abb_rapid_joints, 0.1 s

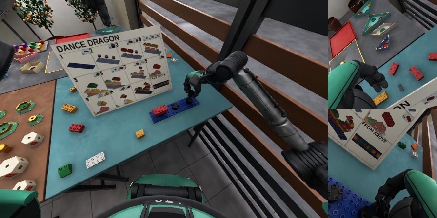R joints 46 35 -36 116 42 -83 19, 519 -99 853, -1 0 -100, 87 49 -1, 24, tips 15 25 124, 23 64 125, 6 66 125, -10 43 56, -22 42 51. L joints 104 31 -60 66 55 -105 51, 650 242 1085, -16 -9 -98, -86 -47 18, 40, tips 15 -19 124, 24 -73 125, 7 -74 126, -10 -40 65, -21 -39 59. Torso joints 191. Base. Head 3 44. Camera 162 4 1226, 57 4 -82, 5 -100 -1
T_ROB_R: MoveAbsJ [45.6,35.4,-35.6,116.0,41.6,-82.8,18.6], vmax, fine, tool0;
T_ROB_R: g_MoveTo 24.2;
T_ROB_R: Set_thumb [14.8,25.5,124.2];
T_ROB_R: Set_index [23.4,64.0,125.1];
T_ROB_R: Set_middle [5.5,65.5,124.8];
T_ROB_R: Set_ring [-10.2,42.6,55.9];
T_ROB_R: Set_little [-21.9,42.2,51.0];
T_ROB_L: MoveAbsJ [104.4,31.4,-59.5,65.8,55.0,-105.1,51.3], vmax, fine, tool0;
T_ROB_L: g_MoveTo 39.8;
T_ROB_L: Set_thumb [15.2,-19.0,124.0];
T_ROB_L: Set_index [23.9,-73.4,124.9];
T_ROB_L: Set_middle [6.5,-74.2,125.6];
T_ROB_L: Set_ring [-10.1,-39.8,65.4];
T_ROB_L: Set_little [-21.3,-39.0,59.4];
Set_torso [191.0];
Set_base [0.0,0.0,0.0];
Set_head [3.0,44.0];

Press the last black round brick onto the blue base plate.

T_ROB_R: MoveAbsJ [44.0,35.7,-36.0,116.1,40.0,-81.0,19.0], vmax, fine, tool0;
T_ROB_R: g_MoveTo 9.4;
T_ROB_R: Set_thumb [16.4,44.7,119.1];
T_ROB_R: Set_index [22.0,54.4,122.1];
T_ROB_R: Set_middle [5.4,57.1,121.8];
T_ROB_R: Set_ring [-10.7,42.1,56.4];
T_ROB_R: Set_little [-21.2,41.3,51.6];
T_ROB_L: g_MoveTo 40.2;
T_ROB_L: Set_thumb [15.3,-19.1,124.0];
T_ROB_L: Set_index [23.9,-72.7,124.9];
T_ROB_L: Set_ring [-10.1,-39.8,65.6];
T_ROB_L: Set_little [-21.0,-39.0,59.4];
Set_base [-0.1,0.1,0.0];
